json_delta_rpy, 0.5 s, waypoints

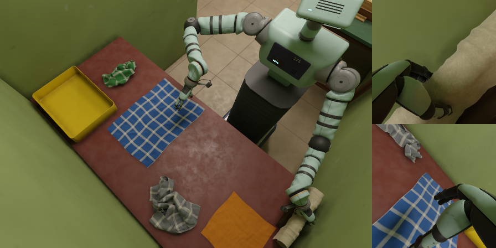R 516 -264 191, 0 -1 -100, 100 0 0, 81, tips 13 -11 103, 18 90 104, 3 90 105. L 542 506 79, 0 14 -99, -1 -99 -14, 40, tips 14 -11 105, 19 -64 105, 4 -65 106. Base. Camera 927 111 1178, -30 -27 -91, -68 73 1

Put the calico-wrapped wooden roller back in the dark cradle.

{"right": {"position": {"x": -0.2, "y": -0.9, "z": -0.1}, "rotation": {"roll": 0.1, "pitch": 0.0, "yaw": 0.0}, "thumb": {"thumb_x": -0.2, "thumb_y": 0.0, "thumb_z": 0.2}, "index": {"index_x": -0.1, "index_y": 0.0, "index_z": -0.3}, "middle": {"middle_x": 0.0, "middle_y": 0.1, "middle_z": -0.1}}, "left": {"position": {"x": 0.1, "y": 7.5, "z": 1.3}, "rotation": {"roll": 2.3, "pitch": 0.0, "yaw": 0.3}, "grip": 0.31, "thumb": {"thumb_x": 3.6, "thumb_y": -41.8, "thumb_z": -16.0}, "index": {"index_x": -1.5, "index_y": 26.9, "index_z": -8.9}, "middle": {"middle_x": -0.1, "middle_y": 17.0, "middle_z": -5.5}}, "base": {"forward": -0.3, "left": 0.2, "turn_left": 0.0}}
